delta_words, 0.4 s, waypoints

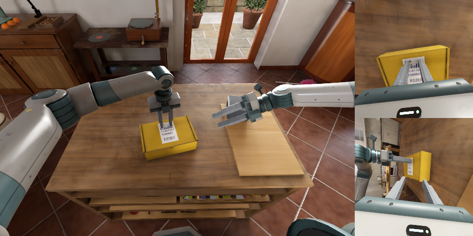R 174 524 443, -87 50 -4, 50 87 2, 60. L -55 602 486, 0 100 -1, 97 0 25, 33. Base. Head -9 49. Camera 689, 0 75 66, 100 0 0

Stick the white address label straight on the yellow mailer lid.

R right 1 down 1 away 2 tipaway 0 L right 1 up 9 near 4 tipaway 3 open 1 B500500500 E500500
